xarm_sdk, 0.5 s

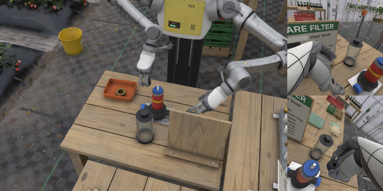R 558 -76 246, 0 0 -100, 98 -18 0, 25, tips 15 30 134, 26 71 135, 7 71 135, -11 47 60. L 603 170 202, -16 -62 -76, -97 25 0, 85, tips 10 0 134, 25 -101 136, 7 -101 135, -11 -44 71. Base. Camera 1483 216 1186, -65 -22 -73, -30 95 -2
right.set_servo_cartesian([558.2, -76.1, 246.1, -180.0, -0.2, 79.7])
right.set_gripper_position(205)
right.move_thumb(15.2, 29.9, 133.8)
right.move_index(26.1, 71.2, 135.1)
right.move_middle(6.6, 70.9, 135.2)
right.move_ring(-10.9, 47.0, 60.1)
left.set_servo_cartesian([602.9, 169.7, 201.9, -180.0, -40.1, -104.8])
left.set_gripper_position(695)
left.move_thumb(10.4, -0.4, 134.0)
left.move_index(25.4, -101.4, 135.8)
left.move_middle(6.7, -101.3, 135.3)
left.move_ring(-11.0, -43.7, 71.1)
base.move(0.0, 0.0, 0.0)

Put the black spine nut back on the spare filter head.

right.set_servo_cartesian([549.9, -26.2, 253.8, -179.9, -0.1, 75.0])
right.set_gripper_position(79)
right.move_thumb(15.2, 45.7, 129.8)
right.move_index(24.9, 63.9, 133.1)
right.move_middle(6.7, 63.9, 132.2)
right.move_ring(-10.9, 46.4, 60.4)
left.set_servo_cartesian([603.0, 170.5, 202.3, -179.9, -40.1, -104.8])
left.set_gripper_position(696)
left.move_thumb(10.4, -0.3, 133.9)
left.move_index(25.3, -101.6, 135.6)
left.move_middle(6.6, -101.7, 135.1)
left.move_ring(-11.0, -43.7, 71.2)
